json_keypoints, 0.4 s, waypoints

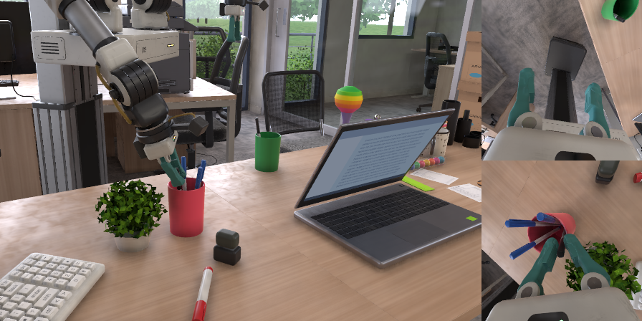R 386 -490 879, 29 26 -92, 20 -96 -20, 7. L 351 120 1106, 0 0 -100, 0 -100 0, 72. Camera 651 -1212 1171, -19 93 -32, 98 21 3
{"right": {"points": [351.3, -521.3, 989.4, 383.5, -477.3, 881.6, 389.0, -503.5, 876.0]}, "left": {"points": [350.8, 119.6, 1225.9, 350.5, 73.8, 1105.8, 350.5, 165.8, 1106.0]}}

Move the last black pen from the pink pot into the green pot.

{"right": {"points": [351.4, -521.9, 1011.0, 384.3, -481.2, 902.5, 388.4, -500.6, 898.4]}, "left": {"points": [350.6, 119.5, 1225.9, 350.5, 73.6, 1105.9, 350.4, 165.6, 1106.0]}}
